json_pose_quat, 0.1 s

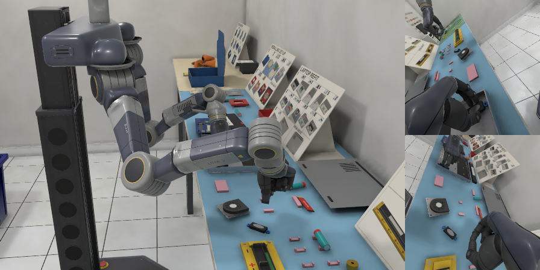R 459 -470 113, 1 0 -100, 50 87 1, 0, tips 18 40 106, 19 50 107, 7 45 63, -10 43 56, -22 42 51. L 393 -52 28, 0 -3 -100, -13 99 -3, 15, tips 15 -31 124, 24 -61 125, 6 -62 125, -9 -41 58, -21 -40 53. Base. Camera 219 -1321 620, 9 93 -36, 100 -10 0
{"right": {"position": [0.459, -0.470, 0.113], "rotation": [0.003, 0.257, 0.966, 0.003], "gripper": 0.000, "thumb": [0.018, 0.040, 0.106], "index": [0.019, 0.050, 0.107], "middle": [0.007, 0.045, 0.063], "ring": [-0.010, 0.043, 0.056], "little": [-0.022, 0.042, 0.051]}, "left": {"position": [0.393, -0.052, 0.028], "rotation": [0.002, 0.067, -0.998, 0.014], "gripper": 0.015, "thumb": [0.015, -0.031, 0.124], "index": [0.024, -0.061, 0.125], "middle": [0.006, -0.062, 0.125], "ring": [-0.009, -0.041, 0.058], "little": [-0.021, -0.040, 0.053]}, "base": [0.000, 0.000, 0.000]}

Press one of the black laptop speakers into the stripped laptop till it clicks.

{"right": {"thumb": [0.020, 0.056, 0.095], "index": [0.023, 0.036, 0.097]}, "left": {"position": [0.393, -0.052, 0.034], "rotation": [0.002, 0.066, -0.998, 0.013], "gripper": 0.003, "thumb": [0.016, -0.039, 0.123], "index": [0.023, -0.056, 0.124], "middle": [0.006, -0.058, 0.124], "ring": [-0.010, -0.042, 0.056], "little": [-0.021, -0.041, 0.052]}}
